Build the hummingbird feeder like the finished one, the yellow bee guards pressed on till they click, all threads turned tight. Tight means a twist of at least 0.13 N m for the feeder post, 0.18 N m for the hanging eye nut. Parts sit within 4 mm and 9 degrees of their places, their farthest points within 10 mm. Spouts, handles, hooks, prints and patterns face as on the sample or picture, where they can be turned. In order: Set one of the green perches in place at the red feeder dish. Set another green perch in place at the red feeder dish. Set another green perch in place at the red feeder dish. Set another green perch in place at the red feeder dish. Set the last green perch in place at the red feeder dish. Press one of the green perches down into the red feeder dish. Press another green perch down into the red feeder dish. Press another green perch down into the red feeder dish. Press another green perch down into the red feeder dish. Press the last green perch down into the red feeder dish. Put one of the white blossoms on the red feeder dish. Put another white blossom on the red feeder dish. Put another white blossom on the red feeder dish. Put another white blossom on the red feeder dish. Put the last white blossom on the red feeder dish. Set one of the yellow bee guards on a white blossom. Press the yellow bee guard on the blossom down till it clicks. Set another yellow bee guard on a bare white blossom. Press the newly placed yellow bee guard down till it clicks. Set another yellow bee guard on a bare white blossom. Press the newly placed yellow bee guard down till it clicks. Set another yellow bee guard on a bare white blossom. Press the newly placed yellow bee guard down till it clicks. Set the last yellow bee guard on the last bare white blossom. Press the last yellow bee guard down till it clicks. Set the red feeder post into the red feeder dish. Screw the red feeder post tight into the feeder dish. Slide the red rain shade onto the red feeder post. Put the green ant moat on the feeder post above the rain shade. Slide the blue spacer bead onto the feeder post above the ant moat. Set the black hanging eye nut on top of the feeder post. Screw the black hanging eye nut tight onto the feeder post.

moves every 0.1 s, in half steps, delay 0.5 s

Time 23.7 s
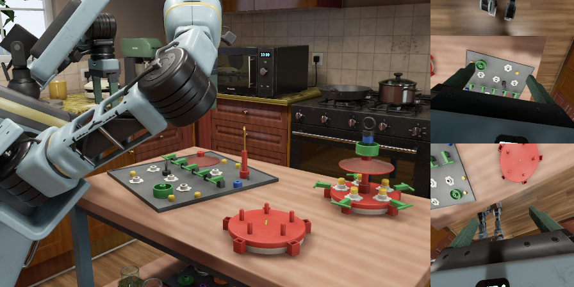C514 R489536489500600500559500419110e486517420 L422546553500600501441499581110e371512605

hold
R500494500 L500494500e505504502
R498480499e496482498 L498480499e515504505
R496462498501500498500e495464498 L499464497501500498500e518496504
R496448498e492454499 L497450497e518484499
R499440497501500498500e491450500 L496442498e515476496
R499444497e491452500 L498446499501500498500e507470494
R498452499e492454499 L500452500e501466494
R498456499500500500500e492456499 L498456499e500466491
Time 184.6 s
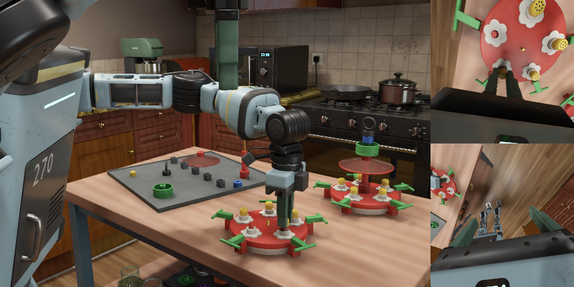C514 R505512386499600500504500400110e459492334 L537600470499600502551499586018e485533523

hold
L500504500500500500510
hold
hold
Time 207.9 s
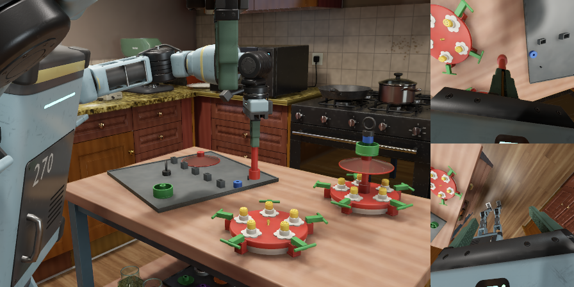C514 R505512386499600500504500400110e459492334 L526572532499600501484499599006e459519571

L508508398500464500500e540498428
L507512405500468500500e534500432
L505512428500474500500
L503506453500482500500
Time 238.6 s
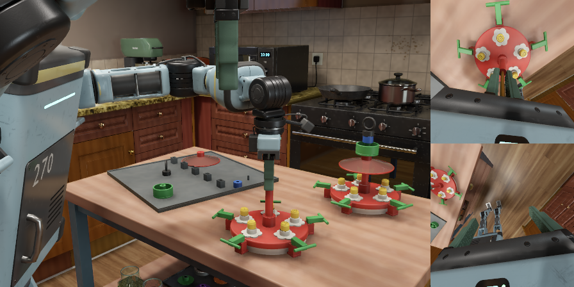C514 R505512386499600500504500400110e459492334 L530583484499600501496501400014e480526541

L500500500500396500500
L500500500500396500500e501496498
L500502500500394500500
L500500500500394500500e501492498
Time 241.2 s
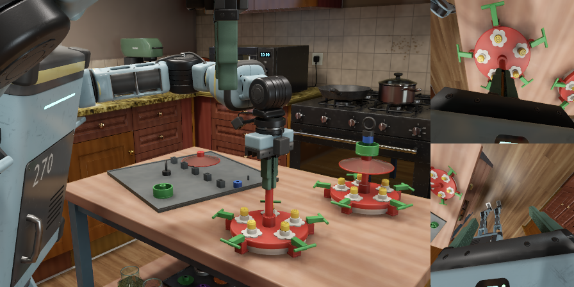C514 R505512386499600500504500400110e460493334 L530583484499600501580500559006e480523541

L498510499500540500500
L498510499500580500500
L498510499502596501500e500504500
L497510501502590501500e500502500
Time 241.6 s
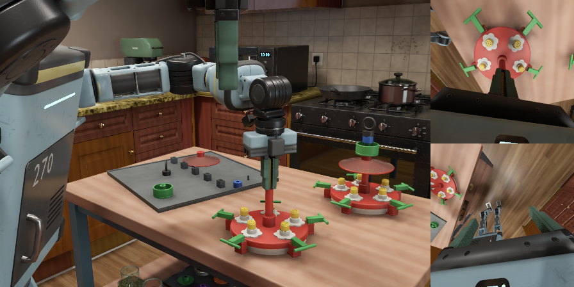C514 R505512386499600500504500400110e459492334 L530583484499600501595500530006e480524541

L497510501500558500500e500504500
hold
hold
hold
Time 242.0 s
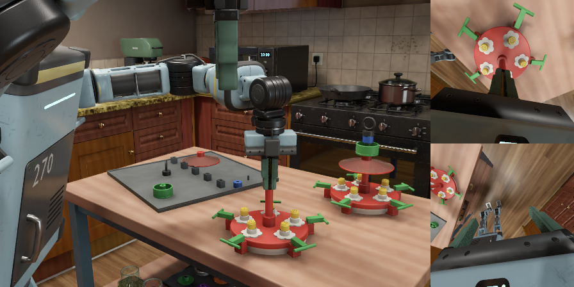C514 R505512386499600500504500400110e459493334 L530583484499600501600501494006e480525541

L499510502500540500500
L499510502500580500500
L499510502500596500500
L499510502500590500500e503502499
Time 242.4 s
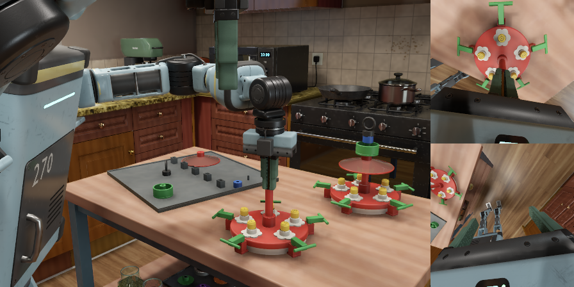C514 R505512386500600500504500400110e459492334 L530583484499600501592501461006e480524541

L499510502500558500500
hold
hold
hold
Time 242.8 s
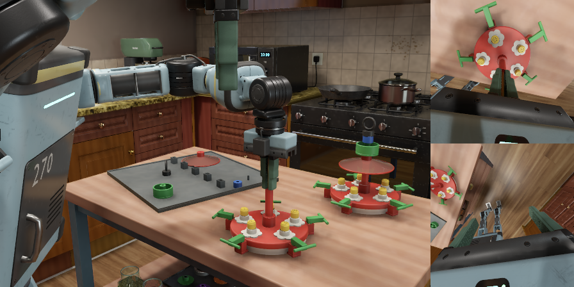C514 R505512386499600500504500400110e459492334 L530583484499600501572501431006e480525541

L499510502500540500500
L499510502500580500500
L499510502500596500500
L499510502500590500500e500502500
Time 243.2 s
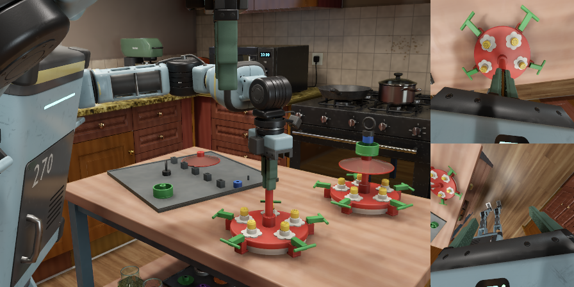C514 R505512386500600500504500400110e459493334 L530583484499600501546501411006e480525541

L502510501500558500500
hold
hold
hold
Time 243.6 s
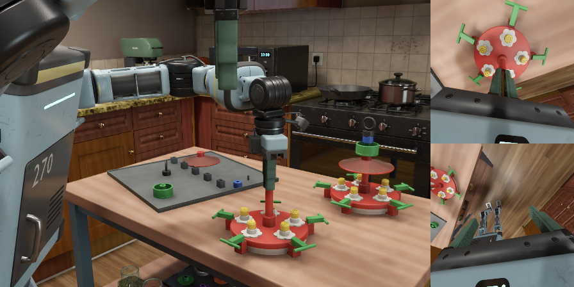C514 R505512386500600500504500400110e459492334 L530583484499600501511501401006e480526541

L500510500500530500500
L500510500500558500500
L502510501500570500500
L503510499500566500500
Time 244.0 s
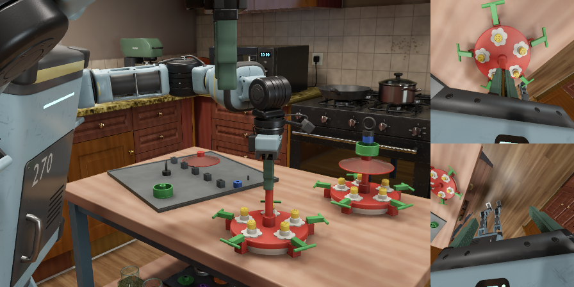C514 R505512386500600500504500400110e459492334 L530583484499600501478501403006e480525541

L501510498500542500500
L501510498
hold
hold
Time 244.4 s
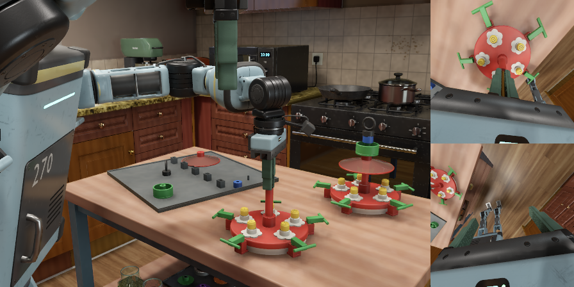C514 R505512386500600500504500400110e459492334 L530583484499600501453500412006e480526541

L500506500
L500502500500502500510
L500500500500502500509
hold
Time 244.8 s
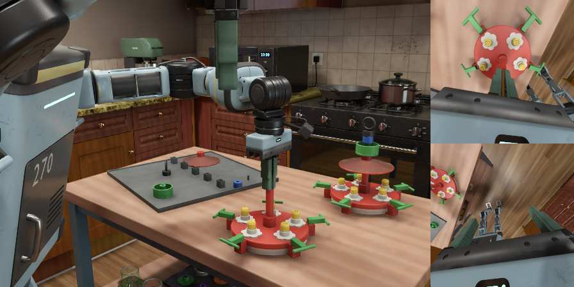C514 R505512386500600500504500400110e459492334 L530583484499600501433500426006e480527541

hold
L500500500500494500500
L500502500500468500500e501492498
L500502500500438500500
L500500500500414500500
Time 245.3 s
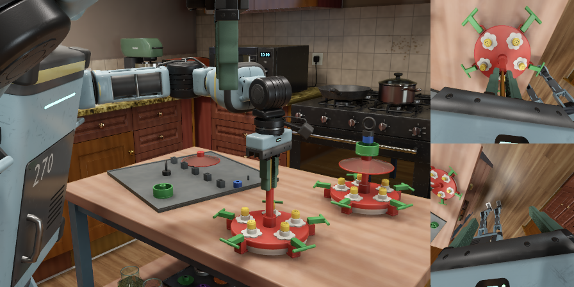C514 R505512386500600500504500400110e459492334 L530583484499600501433500426015e480527541

L500500500500402500500e501496498
L500500500500396500500
L500500500500396500500
L500502500499396502500e501496498
L500502500500396500500
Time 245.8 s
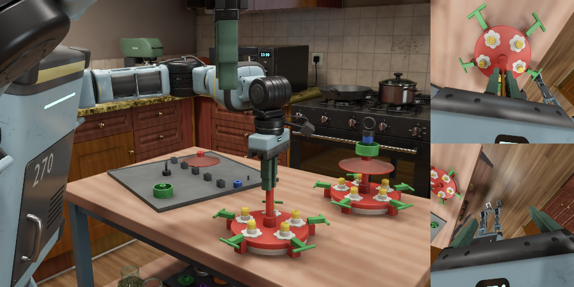C514 R505512386500600500504500400110e459492334 L530583484500600501452501412015e480526541

L500500500500394500500
L500502500500394500500e501496498
L500500500500396500500
L500500500500396500500
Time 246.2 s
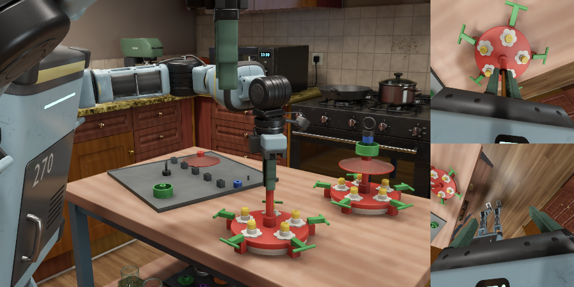C514 R505512386500600500504500400110e459492334 L530583484500600501524501403015e480525541

L500500500500396500500e501494498
L500500500500396500500
L500500500500396500500
L500502500500398500500e501494498
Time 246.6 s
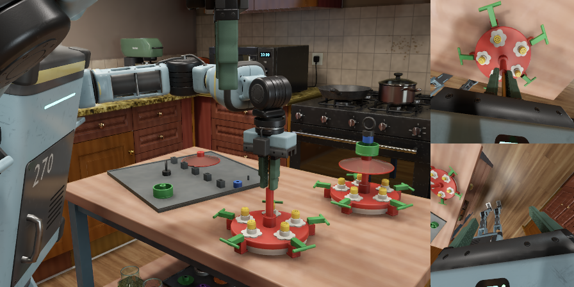C514 R505512386500600500504500400110e459492334 L530583484499600501586501448015e480524541

L500502500500406500500
L500500500500422500500
L500500500499454502500
L500500500499482502500
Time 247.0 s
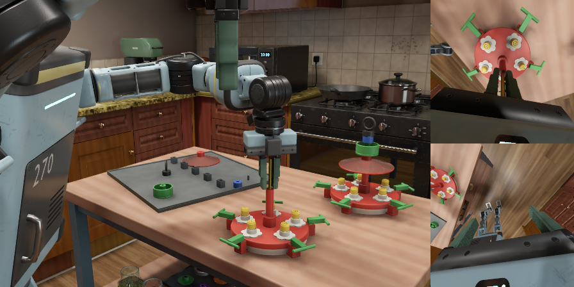C514 R505512386499600500504500400110e459493334 L530583484500600501597500523015e480523541

hold
L500500500500500500485
hold
hold
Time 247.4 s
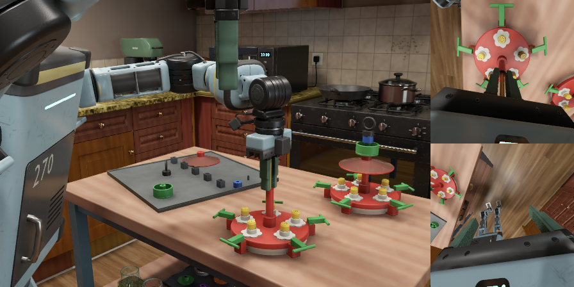C514 R505512386499600500504500400110e460493334 L530583484499600501561499579015e480523541

hold
hold
hold
hold
L500504500
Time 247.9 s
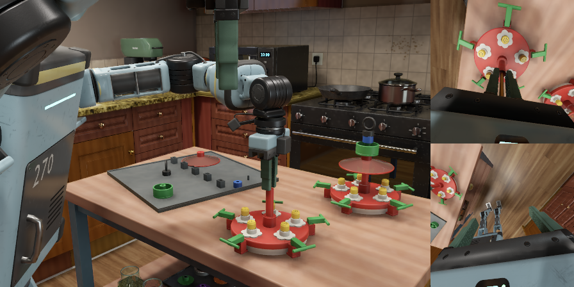C514 R505512386500600500504500400110e460493334 L530583484499600501555500584015e480523541

L500508500500508500500
L500508500500540500500
L500510500500574500500e500502500
L500510500500592500500e500502500
L500510500502590501500e500506500
L498510499502558501500e501508498
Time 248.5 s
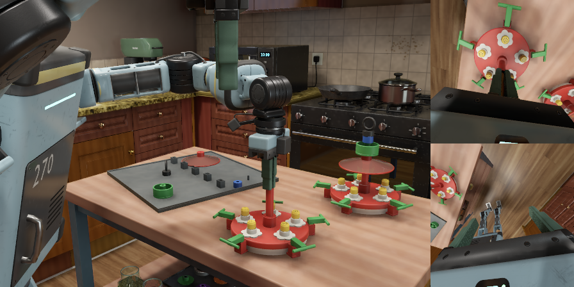C514 R505512386500600500504500400110e460493334 L530583484499600501555500584006e480523541

hold
L498510499500506500500
hold
hold
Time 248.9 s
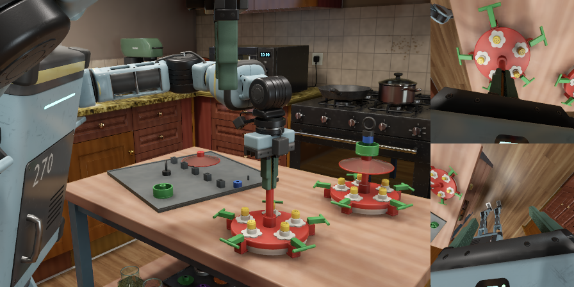C514 R505512386499600500504500400110e459492334 L530583484500600501585500552006e480523541

L498506499
L498502499500502500510
hold
hold
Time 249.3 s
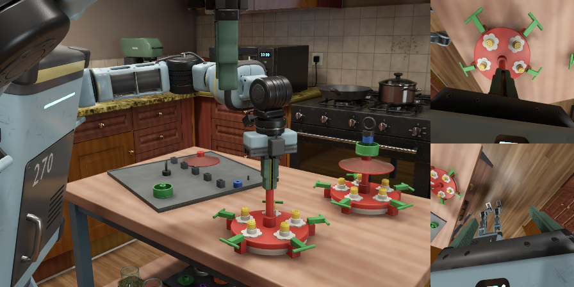C514 R505512386499600500504500400110e459492334 L530583484499600501596500529006e480523541

hold
L497500501
L497488501
L500470500
L501442498
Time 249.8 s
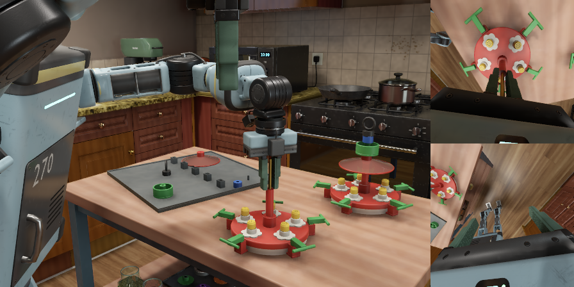C514 R505512386499600500504500400110e459492334 L530583484499600501596500529016e480523541

L500424500
L499420508e493458501
L492432523e490464513
L485460550e480480541
L477492577e469496565
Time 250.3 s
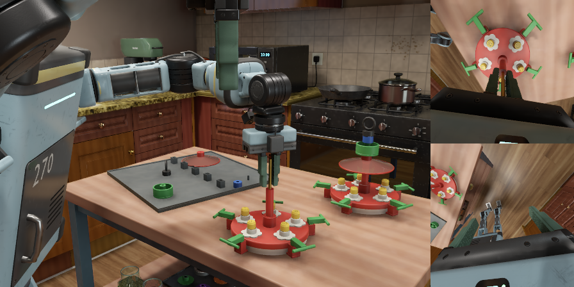C514 R505512386499600500504500400110e459492334 L530580484499600501596500528016e480522541

L473512595
L470522603
L467528604
L469526604
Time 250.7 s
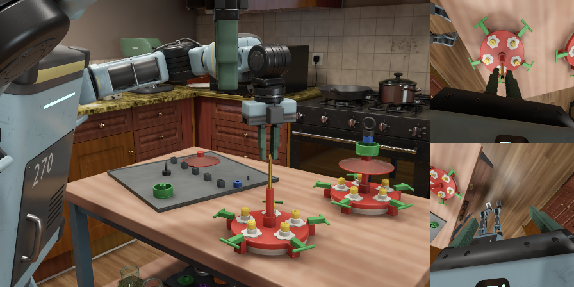C514 R505512386500600500504500400110e459492334 L529564486500600501596500528016e478514542

L469526604e441514570
L467528604499500502525e437512564
L467526604
L469524604
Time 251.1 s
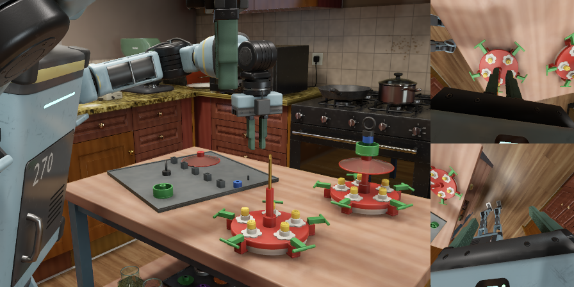C514 R505512386500600500504500400110e459492334 L523565505500600501596500528016e470516558

L469530604502500501500
L470526603
L467526604
L469526604
